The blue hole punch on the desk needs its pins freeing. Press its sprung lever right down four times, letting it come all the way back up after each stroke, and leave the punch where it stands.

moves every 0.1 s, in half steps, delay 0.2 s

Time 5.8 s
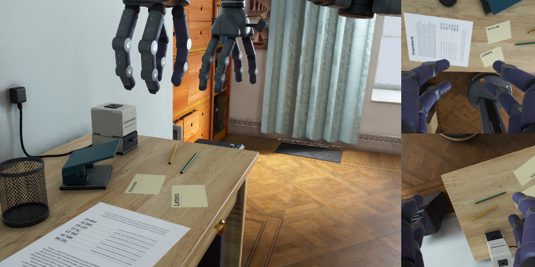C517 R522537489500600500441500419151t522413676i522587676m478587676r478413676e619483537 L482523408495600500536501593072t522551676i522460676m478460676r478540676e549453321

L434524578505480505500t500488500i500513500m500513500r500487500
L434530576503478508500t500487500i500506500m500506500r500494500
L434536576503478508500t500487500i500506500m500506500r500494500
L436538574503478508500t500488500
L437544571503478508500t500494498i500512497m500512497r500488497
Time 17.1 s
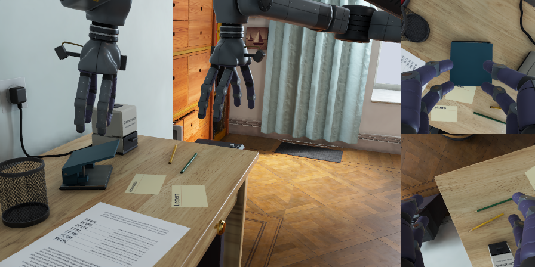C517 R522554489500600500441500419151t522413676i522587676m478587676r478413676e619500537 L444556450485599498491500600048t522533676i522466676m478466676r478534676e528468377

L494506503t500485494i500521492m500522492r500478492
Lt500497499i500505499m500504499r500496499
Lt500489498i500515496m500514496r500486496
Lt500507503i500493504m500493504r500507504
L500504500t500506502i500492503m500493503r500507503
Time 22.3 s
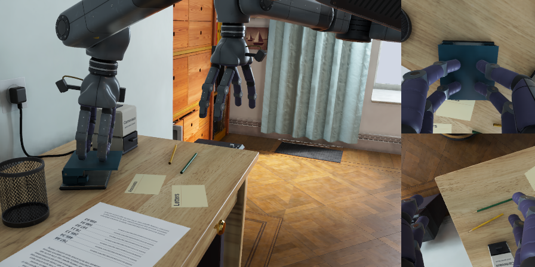C517 R523554489500600500441500419151t522413676i522587676m478587676r478413676e619500537 L443573452485599499491500600027t522523676i522477676m478478675r478522675e525476381

L496456499m500498502r500503502
L498476502m500499500r500501500
L500502502m500501499r500499499
L500522500
L504542499
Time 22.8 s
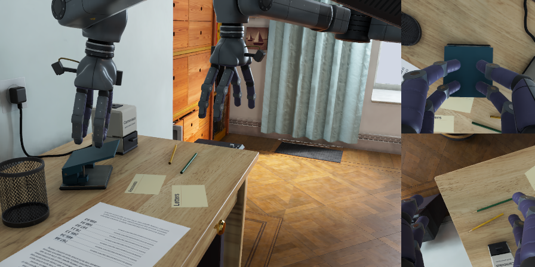C517 R523554489500600500441500419151t522413676i522587676m478587676r478413676e619500537 L442563451484599498491500600027t522523676i522477676m478476677r478525677e526473380

L508554501
L510554499
L506550499
L502540498
L502538498
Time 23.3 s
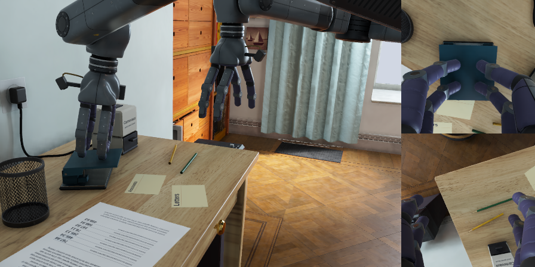C517 R523554489500600500441500419151t522413676i522587676m478587676r478413676e619500537 L443572452484599499491500600027t522523676i522477676m478477675r478522675e525476380

Lm500500502r500501502
hold
Lm500500503
Lr500502503
L502534498t500502500i500498500m500498503r500505503
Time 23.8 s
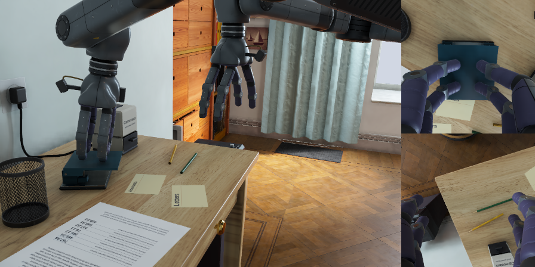C517 R523554488500600500441500419151t522413676i522587676m478587676r478413676e619500537 L443573452485599499491500600027t522523676i522477676m478477675r478522675e525476381

L499516496m500497503
L497492496t500504500i500496500m500494503r500509502
L493464497t500512500i500488500m500483502r500519502
L492440497t500503500i500497500m500489502r500512502
L501422496t500508500i500491500m500482501r500518501
L513406494t500513500i500486500m500483499r500515499e513462478
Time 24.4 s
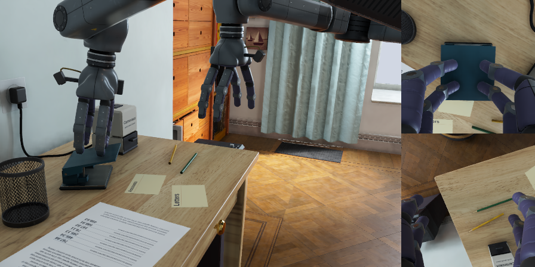C517 R522554489500600500441500419151t522413676i522587676m478587676r478413676e619500537 L443567451485599498491500600043t522531676i522469676m478470677r478532677e525474380

R502500502 L529402488t500522500i500478500m500481498r500518498
L540412480t500520500i500480500m500485499r500514499
L542436480m500491499
L538460483r500504500
L521484491
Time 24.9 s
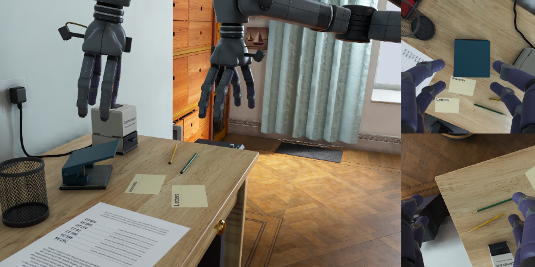C517 R523554489500600500441500419151t522413676i522587676m478587676r478413676e619500537 L449543448484599499491500600087t522554676i522447676m478446676r478554676e530463373

L506496497
hold
R500500500
hold
hold
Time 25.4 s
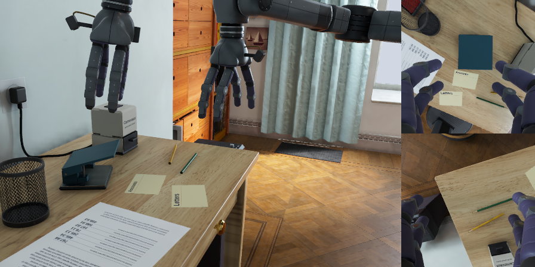C517 R522554489500600500441500419151t522413676i522587676m478587676r478413676e619500537 L453540446484599498491500600093t522556676i522444676m478444676r478557676e533460368

hold
hold
hold
hold
hold
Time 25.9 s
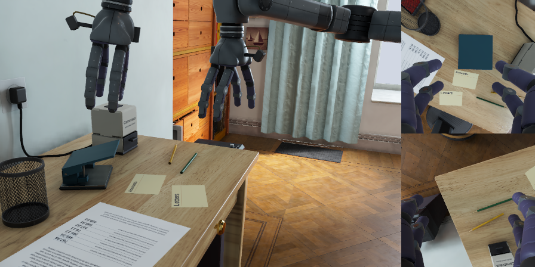C517 R522554489500600500441500419151t522413676i522587676m478587676r478413676e619500537 L453540446484599498491500600093t522556676i522444676m478444676r478557676e533460368

hold
hold
hold
hold
hold
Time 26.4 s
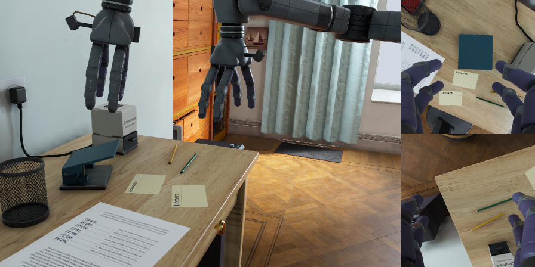C517 R522554489500600500441500419151t522413676i522587676m478587676r478413676e619500537 L453540446484599498491500600093t522556676i522444676m478444676r478557676e533460368

done
